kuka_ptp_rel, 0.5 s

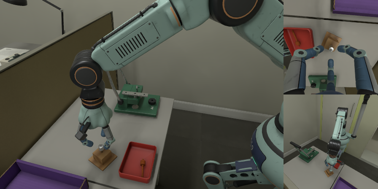R joints -20 40 71 -5 58 48, 557 202 95, 1 0 -100, 90 -44 1, 43, tips 0 -30 147, 25 15 146, -26 15 146. Torso joints 162. Base. Camera 325 568 557, 21 -79 -57, -97 -26 0

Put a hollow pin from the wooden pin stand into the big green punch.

PTP_REL {A1 0.25, A2 1.98, A3 0.60, A4 -0.09, A5 -2.60, A6 -0.02}
GRIP(26.5)
SET_thumb({thumb_x 0.0, thumb_y 10.1, thumb_z -0.1})
SET_index({index_x -7.5, index_y -3.9, index_z 0.1})
SET_middle({middle_x 7.5, middle_y -3.9, middle_z 0.1})
